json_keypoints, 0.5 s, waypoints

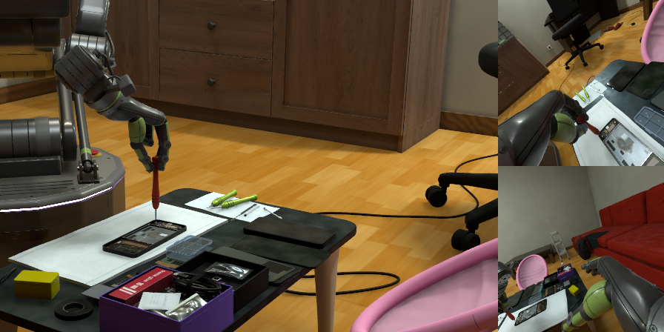R 579 -169 519, 6 86 -50, 97 6 22, 96, tips 15 -12 123, 21 106 124, 4 106 125, -13 107 122, -28 104 102. L 516 258 391, 3 14 -99, 49 -86 -10, 0, tips 14 -41 124, 24 -56 126, 6 -55 125, -11 -43 56, -22 -42 51. Camera 1878 70 796, -93 25 -28, 25 97 2
{"right": {"points": [572.4, -273.1, 578.7, 523.0, -172.9, 505.9, 635.9, -165.8, 531.7], "thumb": [14.9, -12.0, 123.1], "index": [21.1, 105.6, 124.2], "middle": [3.9, 106.3, 125.3], "ring": [-12.5, 106.7, 121.6], "little": [-28.2, 104.3, 102.2]}, "left": {"points": [512.1, 241.3, 510.1, 521.2, 249.4, 390.3, 511.4, 266.7, 392.3], "thumb": [13.5, -40.7, 123.6], "index": [23.9, -56.4, 125.7], "middle": [6.3, -54.8, 124.8], "ring": [-10.6, -43.4, 55.9], "little": [-22.1, -41.8, 51.1]}}

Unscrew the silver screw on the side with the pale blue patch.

{"right": {"points": [572.4, -273.0, 578.8, 523.1, -172.9, 505.9, 636.0, -165.7, 531.7]}, "left": {"points": [509.2, 239.7, 519.5, 518.1, 246.9, 399.6, 517.0, 266.6, 402.4], "thumb": [15.0, -49.2, 120.6], "index": [22.5, -49.8, 123.3], "middle": [6.2, -51.0, 122.7], "ring": [-10.8, -43.6, 55.5], "little": [-21.6, -41.8, 51.1]}}
